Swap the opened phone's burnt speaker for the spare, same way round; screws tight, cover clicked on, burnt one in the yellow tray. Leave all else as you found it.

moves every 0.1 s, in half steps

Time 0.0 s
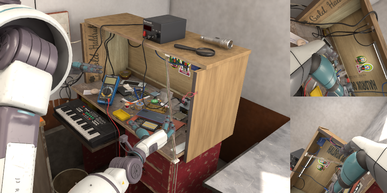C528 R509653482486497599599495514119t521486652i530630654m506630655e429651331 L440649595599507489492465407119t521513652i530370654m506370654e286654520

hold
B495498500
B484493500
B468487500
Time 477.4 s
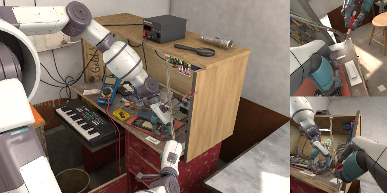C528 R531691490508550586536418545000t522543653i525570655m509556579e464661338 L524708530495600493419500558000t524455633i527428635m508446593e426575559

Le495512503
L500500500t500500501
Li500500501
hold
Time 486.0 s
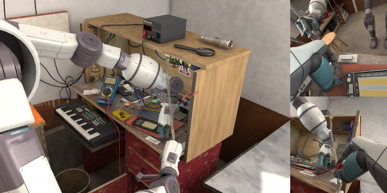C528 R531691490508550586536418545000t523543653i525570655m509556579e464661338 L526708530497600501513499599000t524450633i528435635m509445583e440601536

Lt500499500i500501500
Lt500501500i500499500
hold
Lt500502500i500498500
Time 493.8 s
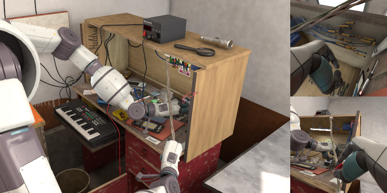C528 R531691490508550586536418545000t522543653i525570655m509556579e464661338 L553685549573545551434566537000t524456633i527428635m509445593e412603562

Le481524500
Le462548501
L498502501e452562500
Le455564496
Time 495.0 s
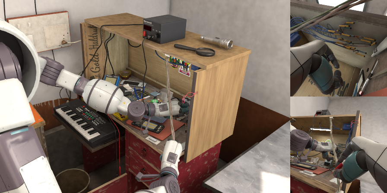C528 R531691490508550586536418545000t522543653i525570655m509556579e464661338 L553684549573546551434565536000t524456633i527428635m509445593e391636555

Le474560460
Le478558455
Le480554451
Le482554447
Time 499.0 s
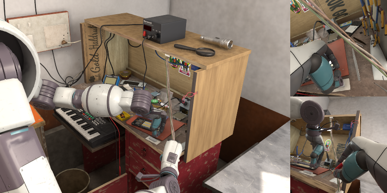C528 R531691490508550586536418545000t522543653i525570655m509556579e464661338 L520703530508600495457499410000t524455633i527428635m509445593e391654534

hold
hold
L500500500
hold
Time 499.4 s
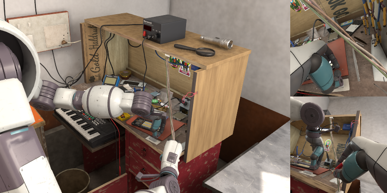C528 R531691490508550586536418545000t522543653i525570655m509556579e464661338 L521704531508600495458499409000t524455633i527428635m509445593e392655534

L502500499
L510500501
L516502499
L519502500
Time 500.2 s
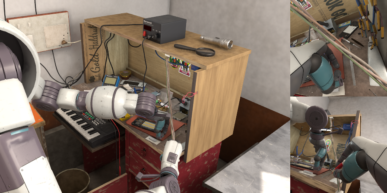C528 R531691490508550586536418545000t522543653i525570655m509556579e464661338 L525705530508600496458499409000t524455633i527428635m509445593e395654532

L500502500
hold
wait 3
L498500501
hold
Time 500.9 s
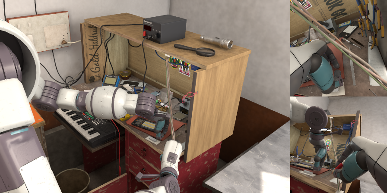C528 R531691490508550586536418545000t522543653i525570655m509556579e464661338 L525705531508600496458499409000t524455633i527428635m509445593e395654532

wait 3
L500502500
L500506500
L500508500
L502508499
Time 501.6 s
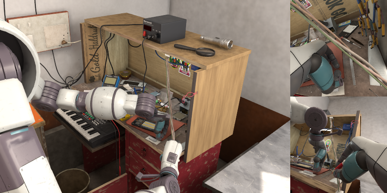C528 R531691490508550586536418545000t522543653i525570655m509556579e464661338 L525707531508600496458499409000t524455633i527428635m509445593e395654532

hold
L499504498
hold
L500504500
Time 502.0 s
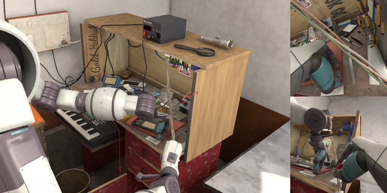C528 R531691490508550586536418545000t522543653i525570655m509556579e464661338 L525707530508600496458499409000t524455633i527428635m509445593e395655531

hold
L500502500
L500500500i500500501
hold
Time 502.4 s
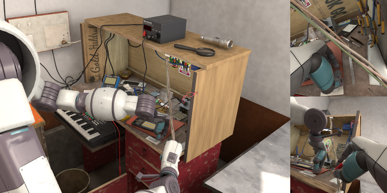C528 R531691490508550586536418545000t522543653i525570655m509556579e464661338 L525708530508600496458499409000t524455633i527428635m509445593e395655531

hold
hold
hold
Rt500509498
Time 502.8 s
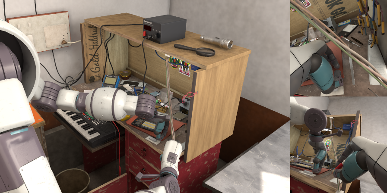C528 R531691490508550586536418545000t522543653i525570655m509556579e464661338 L525707530508600496458499409000t524455633i527428635m509445593e395655531

Li499500500
hold
hold
hold
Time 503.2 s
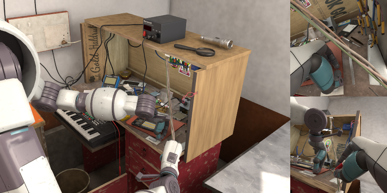C528 R531691490508550586536418545000t521543653i525570655m509556579e464661338 L525707530508600496458499409000t524455633i527428635m509445593e395655531

hold
hold
hold
hold
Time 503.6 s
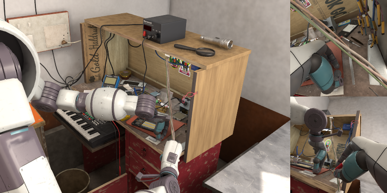C528 R531691490508550586536418545000t521543653i525570655m509556579e464661338 L525707530508600496458499409000t524455633i527428635m509445593e395655531

hold
hold
hold
hold
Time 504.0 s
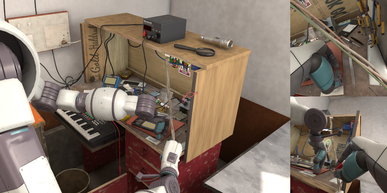C528 R531691490508550586536418545000t521543653i525570655m509556579e464661338 L525707530508600496458499409000t524455633i527428635m509445593e395655531

hold
hold
Rt502509497
hold
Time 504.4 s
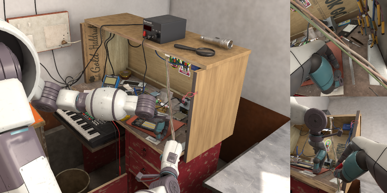C528 R531691490508550586536418545000t521543653i525570655m509556579e464661338 L525707530508600496458499409000t524455633i527428635m509445593e395655531

Li499499501
hold
hold
Lt500499500i500502500
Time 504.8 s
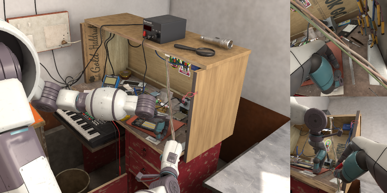C528 R531691490508550586536418545000t521543653i525570655m509556579e464661338 L525707530508600496458499409000t524455633i527428636m509445593e395655531

Lt500496501i501505500
Li501505500
Lt500496500i501505500
Lt500500499i500501499
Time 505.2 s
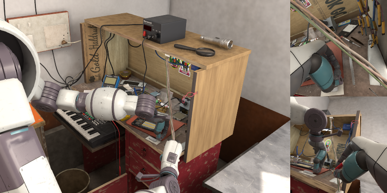C528 R531691490508550586536418545000t521543653i525570655m509556579e464661338 L525707531508600496458499409000t524452634i528432636m509445593e395655531

Lt500497498i500503498m500500498
Lm500501496
hold
Lm500500496
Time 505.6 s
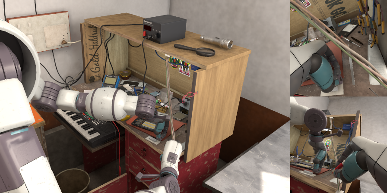C528 R531691490508550586536418545000t521543653i525570655m509556579e464661338 L525708530508600496458499409000t524450632i528434635m509446589e395655531

Lm500500496
Lm500500496
Lt500499500m500500498
Li500501500m500500501
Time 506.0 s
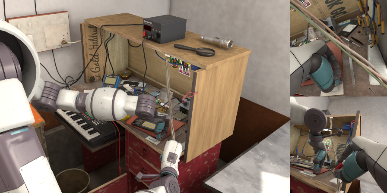C528 R531691490508550586536418545000t521543653i525570655m509556579e464661338 L525708530508600496458499409000t524450632i528434635m509446585e395655531

Lt500501500i500499500m500500503
hold
Lt500502500i500498500
Lt500504500i499496500m500500502
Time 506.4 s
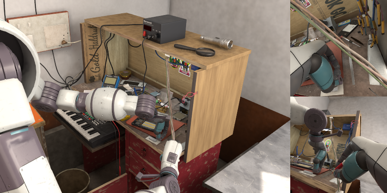C528 R531691490508550586536418545000t521543653i525570655m509556579e464661338 L525708530508600496458499409000t524451633i528433635m509446588e395655531

Li499496500m500500503
hold
Lm500500502
hold
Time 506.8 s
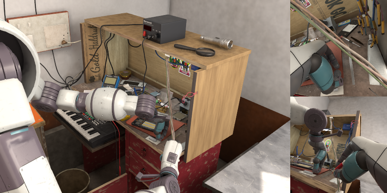C528 R531691490508550586536418545000t521543653i525570655m509556579e464661338 L525708530508600496458499409000t524455633i527429635m509446591e395655531

hold
hold
hold
hold
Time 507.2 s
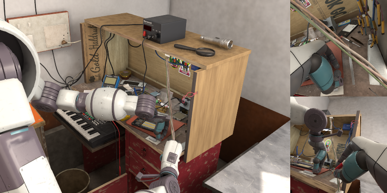C528 R531691490508550586536418545000t521543653i525570655m509556579e464661338 L525708530508600496458499409000t524455633i527429635m509446591e395655531

L500498500
hold
L500496500
L500496500m500500501
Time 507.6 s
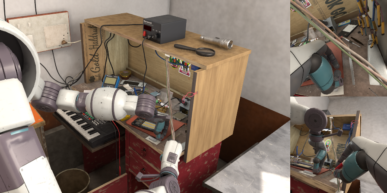C528 R531691490508550586536418545000t521543653i525570655m509556579e464661338 L525707530508600496458499409000t524455633i527429635m509446591e395655531

L500492500t500500501
L500490500
L498490501500504500500
L495492503501512502500m500499501
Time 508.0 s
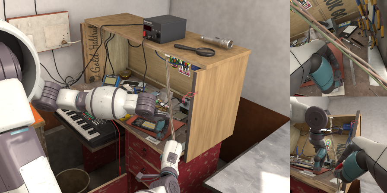C528 R531691490508550586536418545000t521543653i525570655m509556579e464661338 L525705530508600496458499409000t524455633i527429635m509446592e395654532

L490496507503522501500
L488496508502532499500
L487500509500536500500
L487500509498534501500
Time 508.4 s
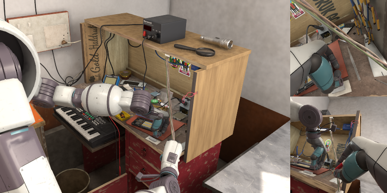C528 R531691490508550586536418545000t521543653i525570655m509556579e464661338 L522705532507600496440500420000t524455634i527429635m509445593e389653538

L492500505497522499500
hold
hold
L501500497500500500500
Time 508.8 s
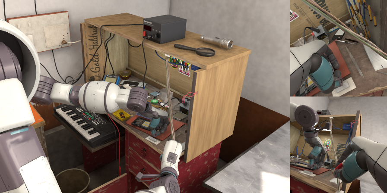C528 R531691490508550586536418545000t521543653i525570655m509556579e464661338 L521705533506600494433500426000t524455634i527429635m509445593e386652541

L500500500501504502500
Rt503509498 L500494500504522502500e495482525
L501486502507542503500
L501480502508552505500
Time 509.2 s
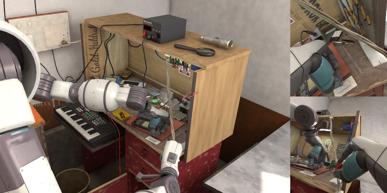C528 R531691490508550586536418545000t522543653i525570655m509556579e464661338 L521703532504600496423501436000t524455634i527429635m509445593e386649545

L501480502508554505500
L501478509512550500500
L500476519519544492500e478464543
L501472538526532481500
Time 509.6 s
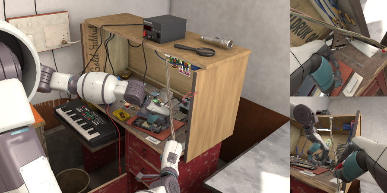C528 R531691490508550586536418545000t522543653i525570655m509556579e464661338 L522700534503600503407504464000t524455634i527429635m509445593e383642553

L503468548534524471500
L505472544538520466500
L511472531539520465500
L516474518538520463500
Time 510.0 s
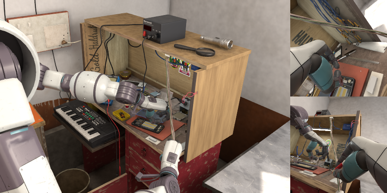C528 R531691490508550586536418545000t523543653i525570655m509556579e464661338 L524693543524594524405528484000t524455634i527429635m509445593e374642556

L521474510540520462500e464532481
L522478505540520462500
L528478506539520465500
L540476510536518467500
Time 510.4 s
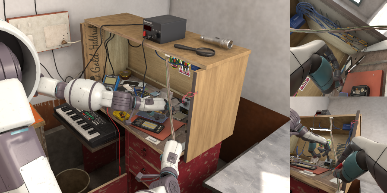C528 R531691490508550586536418545000t523543653i525570655m509556579e464661338 L529687546550576542415552508000t524455634i527429635m509445593e368649551

L556474516533516469500
L567482519528514473500
L569492515525512476500
L558506505518508484500e550562386
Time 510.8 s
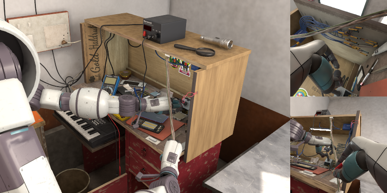C528 R531691490508550586536418545000t523543653i525570655m509556579e464661338 L544681550570552550430564531000t524455634i527429635m509445593e374660536

Rt501510497 L546516497511504491500e548548395
L542512494506502494500e554546381
L533516493504500495500e555544369
L519514492e536528408
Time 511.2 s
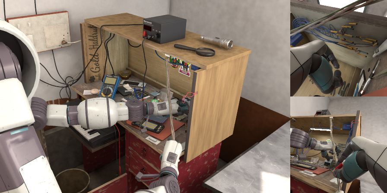C528 R531691490508551586536418545000t522543653i525570655m509556579e464661338 L552684549573546550434566536000t524455634i527429635m509445593e384669513

L506504498502498499500e514510460
Le503502491
L498500504
hold
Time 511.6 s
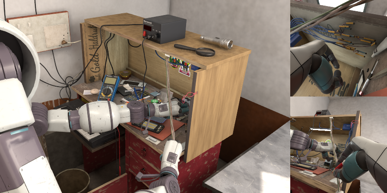C528 R531691490508550586536418545000t522543653i525570655m509556579e464661338 L553685549573545551434566536000t524455634i527429635m509445593e386670508

L497498499
L482498495497498502500
L465502494494496506500
L455506496491496508500
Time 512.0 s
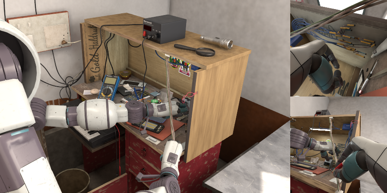C528 R531691490508550586536418545000t522543653i525570655m509556579e464661338 L550684548572547552432565534000t524455634i527429635m509445593e380667520

L451510494488496510500
L445514485481494515500
L440514482475490524500
L442518480467484531500
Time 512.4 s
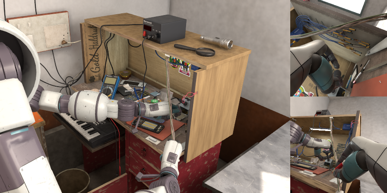C528 R531691490508550586536418545000t522543653i525570655m509556579e464661338 L540687546565557549426563525000t524455634i527429635m509445593e371657540

L448520482462482534500
L457522473459482536500
L466516470460482538500
L475512466460480538500e537460531
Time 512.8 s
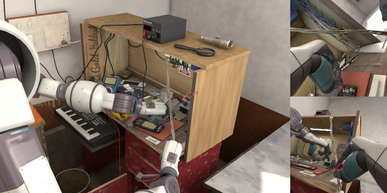C528 R531691490508550586536418545000t522543653i525570655m509556579e464661338 L529692541544581538412547500000t524455634i527429635m509445593e371648551

L480512465458480539500
L484512465457480537500
L488512470461478532500
L491512479469468522500
